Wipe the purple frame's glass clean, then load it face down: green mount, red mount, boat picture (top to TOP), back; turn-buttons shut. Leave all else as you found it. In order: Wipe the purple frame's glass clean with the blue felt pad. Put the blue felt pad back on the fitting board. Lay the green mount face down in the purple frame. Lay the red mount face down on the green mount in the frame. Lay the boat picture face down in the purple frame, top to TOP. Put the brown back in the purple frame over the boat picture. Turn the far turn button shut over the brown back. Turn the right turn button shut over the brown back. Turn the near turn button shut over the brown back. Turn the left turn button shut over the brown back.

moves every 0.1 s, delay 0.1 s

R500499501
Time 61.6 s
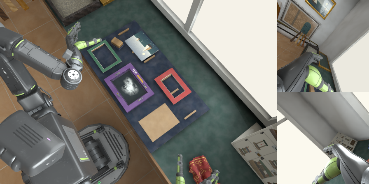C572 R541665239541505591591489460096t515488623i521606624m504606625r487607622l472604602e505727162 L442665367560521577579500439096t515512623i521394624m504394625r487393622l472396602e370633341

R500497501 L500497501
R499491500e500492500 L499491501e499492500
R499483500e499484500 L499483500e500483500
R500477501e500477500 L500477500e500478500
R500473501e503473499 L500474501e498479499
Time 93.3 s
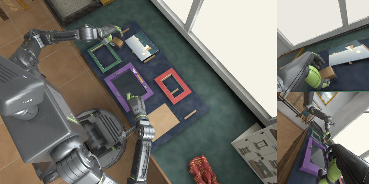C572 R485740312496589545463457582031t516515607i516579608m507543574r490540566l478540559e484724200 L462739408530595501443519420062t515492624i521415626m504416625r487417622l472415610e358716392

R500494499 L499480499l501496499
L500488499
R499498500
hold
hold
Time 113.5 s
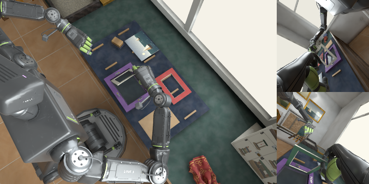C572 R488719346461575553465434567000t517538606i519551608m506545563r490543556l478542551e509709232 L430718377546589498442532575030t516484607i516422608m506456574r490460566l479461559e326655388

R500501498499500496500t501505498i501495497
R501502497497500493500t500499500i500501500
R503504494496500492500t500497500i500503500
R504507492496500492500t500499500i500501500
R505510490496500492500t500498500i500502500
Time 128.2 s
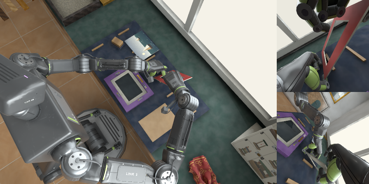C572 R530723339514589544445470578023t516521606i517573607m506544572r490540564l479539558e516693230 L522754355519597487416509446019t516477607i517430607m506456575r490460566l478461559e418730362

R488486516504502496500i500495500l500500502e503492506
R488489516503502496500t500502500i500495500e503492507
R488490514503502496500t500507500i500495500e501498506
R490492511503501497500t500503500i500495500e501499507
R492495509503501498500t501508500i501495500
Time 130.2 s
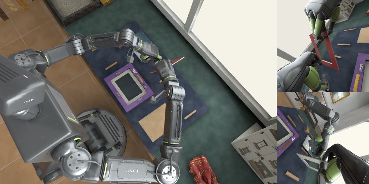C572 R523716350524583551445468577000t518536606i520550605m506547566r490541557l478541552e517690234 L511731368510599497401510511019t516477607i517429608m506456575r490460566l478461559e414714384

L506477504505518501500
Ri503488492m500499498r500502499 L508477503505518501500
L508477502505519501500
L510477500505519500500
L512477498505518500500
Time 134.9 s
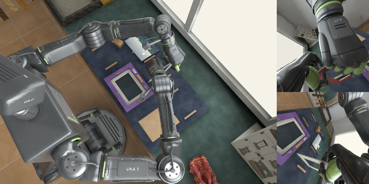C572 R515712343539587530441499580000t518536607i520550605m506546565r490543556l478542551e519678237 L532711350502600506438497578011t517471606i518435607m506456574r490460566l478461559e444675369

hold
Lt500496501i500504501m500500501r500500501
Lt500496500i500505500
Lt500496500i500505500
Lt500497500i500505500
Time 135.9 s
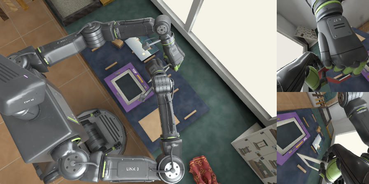C572 R515712343539587530441499580000t518536607i520550605m506546565r490543556l478542551e519678237 L532711350502600506438497578002t517468607i519446608m506456575r490460566l479461559e444675369

Lt501491497i501506496m500500498r500500498l500500499
Lt502485493i503511492m500500497r500500497l500500497
Lt502483491i503513491m500500497r500500497
Lm500500497r500500497l501500498
Lt502483490i503513491m500500497r500500497l501499498
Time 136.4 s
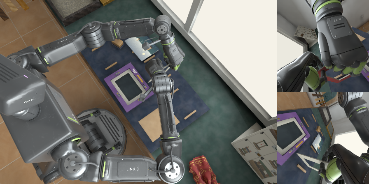C572 R515712343539587530441499581000t518536607i520550605m506546565r490543556l478542551e519678237 L532711350502600506438497578000t517464606i519449606m506456571r490460563l479460557e444675369

Li503514491m500500497r500500497l500500498
Lm500500497r500500497l500500498
Lm500500497r500500497l500500498
Rt500512494i502490492
Rt500504498i501496497m500500499 Lm500500497r500499498l500499498
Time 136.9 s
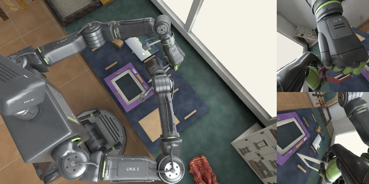C572 R515712343539587530441499581000t518536607i520550605m506546565r490543556l478542551e519678237 L532711350502600506438497578000t517464607i520450607m507456566r490460559l479460553e444675370

Rt500499500i500501500m500500499
Rt500497500i500503500m500499500
Rt500495501i499505500m500499500 Lm500499498r499499499l500499499
Rt499491500i498513501m500500502r500498504l501498502
Ri498511502m500498506r500499504l500498505
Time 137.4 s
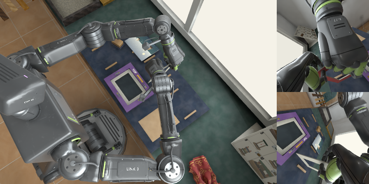C572 R515712343539587530441499580008t518529607i519557606m506546565r490542557l478541552e519678237 L532711350502600506438497578000t517464607i520450607m507455563r490459557l478458551e444675369

Rt500500499m500499504r500498507l500499504 Lr500498499
R498497499t499497499i498508501m500498506l500499503
R494488496t497490500i498515500m500499505r500501503l500500502
R492478491i498513500r500500502
R500475478t500493500r500500502l501500502
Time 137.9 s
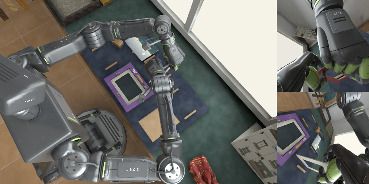C572 R514709342539587530441499580024t515520607i516574607m506543573r490541564l478539557e519677236 L532711350502600506438497578000t517464607i520450607m507455562r490457556l478458551e444675370

R510480466l501499502 L497497500
R517496460t501499500l500500502 L498488500
R518514461l500500501 L497478499499500499500e499486502
R515524468 L487479498498498497500
R510528477 L476485499496496495500
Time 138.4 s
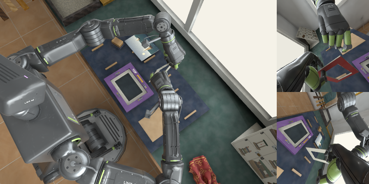C572 R522707323539587530441499580030t516516607i516578607m506543574r490541565l478539559e517677219 L531705350503600505438498578000t517464607i520450607m507455562r490457556l478458551e444672370

R508529482r500499501 L469490499494495493500
R509530482e492506481 L463496498493493492500
R510531480 L459501495493492491500
R509527481 L455502492492492490500
R506521484 L453501491492492489500
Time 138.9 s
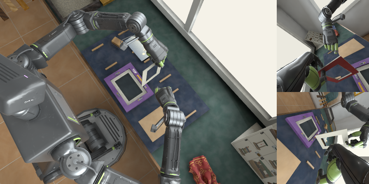C572 R527724312539587530441499580030t516516607i516578607m506543574r490540566l479539559e512681207 L514702348519598495429517569000t517464607i520450607m507455562r490457556l478458551e424682391

R503511492 L452501493491492489500
R500503498 L452502493491492489500
L452503493491491489500
L453502493491491490500
L455503492492492490500
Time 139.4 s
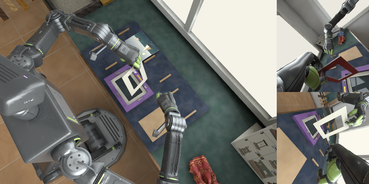C572 R529728309539587530441499580030t516516607i516578607m506543574r490540566l479539559e510683204 L489703344542589485426543551000t517464607i520450607m507455562r490457556l478458551e394694403

L460506492493493491500
L475512495495496494500
L490517498
L498513499
hold
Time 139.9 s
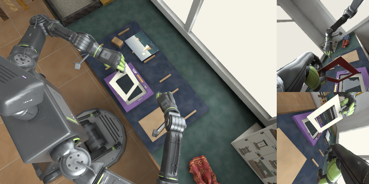C572 R529728309539587530441499580030t516516607i516578607m506543574r490540566l479539559e510683204 L475709341553582481428556541000t517464607i520450607m507455562r490457556l478458551e371701402

hold
hold
hold
hold
R500499500 L500500500
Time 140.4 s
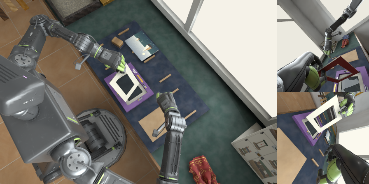C572 R529728309539587530441499580030t516516607i516578607m506543574r490540566l479539559e510683204 L475709341553583481428556541000t517464607i520450607m507455562r490457556l478458551e371702402

R501499499
R500499499 L500499500
hold
hold
L502504500500499500500
L504509501499499500500
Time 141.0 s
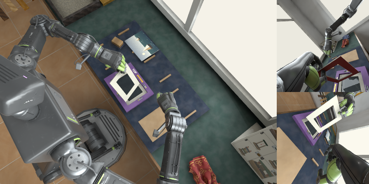C572 R529728309539587530441499580030t516516607i516578607m506543574r490540566l479539559e510683204 L476709341553583481428556541000t517464607i520450607m507455562r490457556l478458551e371702402

L503510501499499501500
L502507500
L500506499
L500506499500501499500
L503505499499507498500
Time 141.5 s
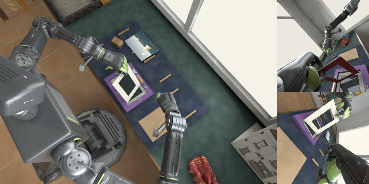C572 R529728309539587530441499580030t516516607i516578607m506543574r490540566l479539559e510683204 L478714342552583481427555539000t517464607i520450607m507455562r490457556l478458551e372705401

L507503499497513497500
L511501500496514497500
L512501500497514497500
L511502500497514496500e514512495
L509501499496513496500
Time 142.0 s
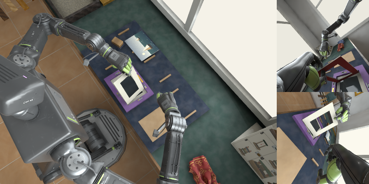C572 R529728309539587530441499580030t516516607i516578607m506543574r490540566l479539559e510683204 L482717341551580467438560551000t517463606i519450607m507455562r490457556l478458551e376700403

L506501499496510497500
L505501499498507498500
L502501499499504498500
L500500498500501499500t502487492i502511492
L498501500503500501500t501495498i501504498
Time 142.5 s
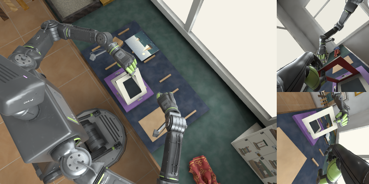C572 R529728309539587530441499580030t516516607i516578607m506543574r490540566l479539559e510683204 L486718340548576455450565557000t517463606i519450607m507455562r490457556l478458551e382708399

L497503503507501502500t500501500i500499500
L496505505508501503500t500504500i499497500
L494508507508501503500t500501500i500499500
L492510508508501502500t500502500i499498500
L491512509508501502500t500507500i499490500m500501502r500501501l500501501
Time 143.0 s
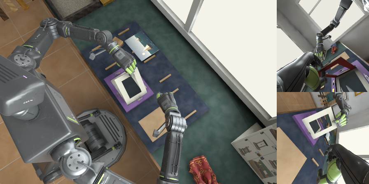C572 R529728309539587530441499580030t516516607i516578607m506543574r490540566l479539559e510683204 L485721343544582464449557564000t517466606i519448607m507455562r490457556l478458551e382705401

L492514510508501502500t500511499i498485500m500501506r500501502
L492516509508501502500t500505500i499492500m500502507r500502506l501502505
L493518508507501502500t500508500i499491500m500501507r500501504l501501503e497496502
L493519507507501503500t500507500i499492500m500500505r500502504l501502503
L494518506508501502500t498508501i499492500m500499504r500502503l500501504
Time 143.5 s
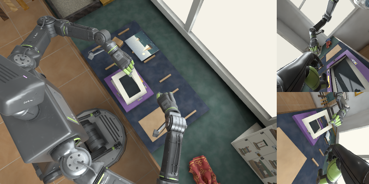C572 R529728309539587530441499580030t516516607i516578607m506543574r490540566l479539559e510683204 L481730348540588475448544573015t517475606i518434607m507457570r490459561l479460555e379703402

L495519504508502502500t499507502i499494500r500501503
L497519502508502503500t499506503i499495500r500500502l500499503
L498518501508501503500t500505504i499494502r500500502
L499517500508501502500t499505506i499495503r500499502
L499515498508501502500t499504506i499494507
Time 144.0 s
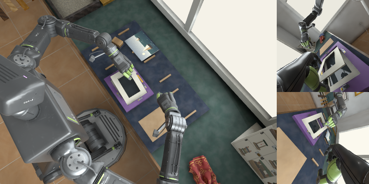C572 R529728309539587530441499580030t516516607i516578607m506543574r490540566l479539559e510683204 L479741351535593488448530580032t516487610i516423608m507456574r490461565l478461559e380703402

L499511497507500502500t500503507
L499505498505500501500
L498501499t500501502
L497497500t497501501
L495497503t498501501
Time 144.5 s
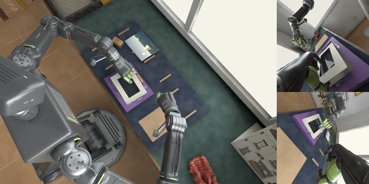C572 R529728309539587530441499580030t516516607i516578607m506543574r490540566l479539559e510683204 L479746350533594497448520583041t515492618i515416615m507456574r490460566l479460560e382703401

L494498507t500501501
L493500508
L493501508
L495502505t501504500
L498503502t501506500
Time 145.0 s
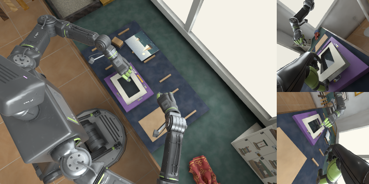C572 R529728309539587530441499580030t516516607i516578607m506543574r490540566l479539559e510683204 L476746353533594497448521583037t514489619i515417615m507456574r490460566l479460560e379702402

L500504498t501506500
L501503496t501507500
L502503496t502507500
L502503497
L500499499t502503500
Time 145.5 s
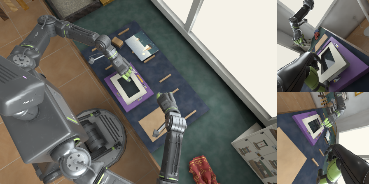C572 R529728309539587530441499580030t516516607i516578607m506543574r490540566l479539559e510683204 L477746353533594498448520583043t514494618i515417615m507456574r490460566l479460560e380702402

L498494500t502501500
L496486503t502499500
L494480506t500497500
L493480507t499496498
L494483506t499495496e496488504
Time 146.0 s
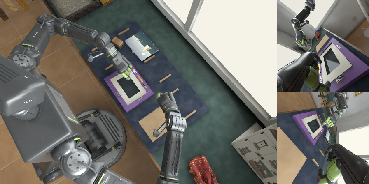C572 R529728309539587530441499580030t516516607i516578607m506543574r490540566l479539559e510683204 L476741354533594497448520583043t516495618i515417615m507456574r490460566l479460560e379700403

L496490504
hold
hold
hold
L503510500
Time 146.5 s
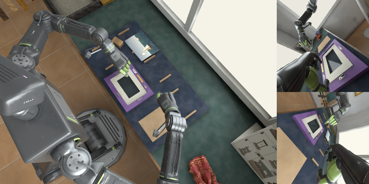C572 R529728309539587530441499580030t516516607i516578607m506543574r490540566l479539559e510683204 L474737356533594497448520583038t515490614i515417615m507456574r490460566l479460560e377697404

L507520500500501500500
L506520500
L503514500
L501510499
L500507499
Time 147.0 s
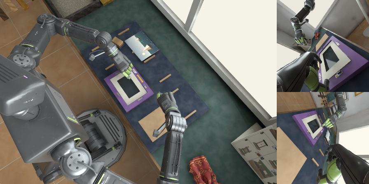C572 R529728309539587530441499580030t516516607i516578607m506543574r490540566l479539559e510683204 L477745356533595497449520583038t515490614i515417615m507456574r490460566l479460560e379701402

L500507499
L499506499
L499505500
L499504500
Lt501502501
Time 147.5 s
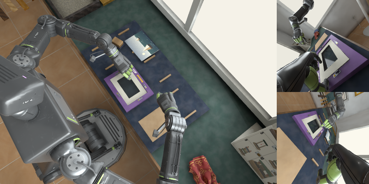C572 R529728309539587530441499580030t516516607i516578607m506543574r490540566l479539559e510683204 L477747356533594498449520584037t514488613i515417615m507456574r490460566l479460560e380702402

hold
L499503499t501503502
L499501498
L500500497
L501500497
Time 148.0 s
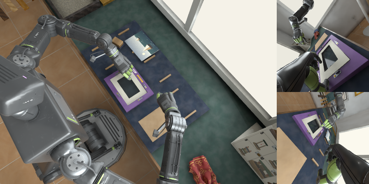C572 R529728309539587530441499580030t516516607i516578607m506543574r490540566l479539559e510683204 L477747356533595498449520583039t515490614i515417615m507456574r490460566l479460560e380702402

L501501496
L502501495
L502502495
L501502495
L500501496t501499500
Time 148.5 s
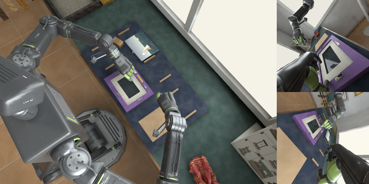C572 R529728309539587530441499580030t516516607i516578607m506543574r490540566l479539559e510683204 L479747354533594498449520584040t515491615i515417615m507456574r490460566l479460560e382702402

L499496498
L498490501
L496483505
L494478506t499500500
L494475507
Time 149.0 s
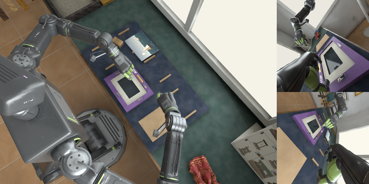C572 R529728309539587530441499580030t516516607i516578607m506543574r490540566l479539559e510683204 L478742355533594497449520583039t516490615i515417615m507456574r490460566l479460560e381701402

L494477507
L496485504
hold
hold
hold
Lt505498501i500497501m500500501
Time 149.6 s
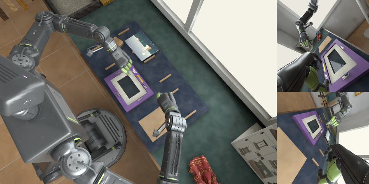C572 R529728309539587530441499580030t516516607i516578607m506543574r490540566l479539559e510683204 L476735357533594497449520583039t515490615i515417615m507456574r490460566l479460560e379697404

Lt529484502i501485502m499501515r500501505l500501501
Lt549463494i504462497m497472546r498491534l499500516
Lt549443478i507455489m497419543r494449553l492478540
Lt524434465i509461480m499399511r493405529l483434535
Lt491440464i508482488m501427484r495414498l481421506
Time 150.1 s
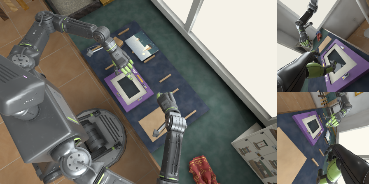C572 R529728309539587530441499580030t516516607i516578607m506543574r490540566l479539559e510683204 L476735357533594497449520583043t573444603i520372610m503401627r486430617l476450593e379697404

Lt482464478i505492493r499453482l486445485
Lt486487493i502499499m500494495r500487491l496484490
Lt493502506i501507507m500520512r501507505l499498498
Lt493511514i502516514m500576514r503554517l503522513
Lt486517517i503521516m501602476r506594490l513563507
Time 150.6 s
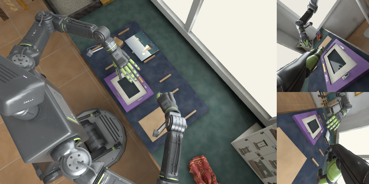C572 R529728309539587530441499580030t516516607i516578607m506543574r490540566l479539559e510683204 L477735357533594497449520583019t557400578i527364604m504368618r484369610l458384591e379697404

Lt478518513i502522513m501575441r506583449l519577473
Lt481511505r503540440l514551455
Lt490504500i500508504l508515464
Lt498503501m500500494r500499490l502500484
Lt500504501l501499493
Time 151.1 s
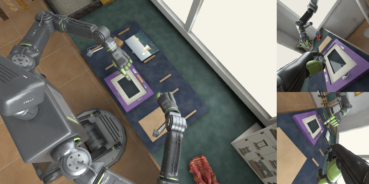C572 R529728309539587530441499580030t516516607i516578607m506543574r490540566l479539559e510683204 L476735357533594497449520583000t533419593i529389621m505460565r490463559l478464558e379697404

Lr500500499 B500501505
B500504518
B500508536
B500512551
B500513559
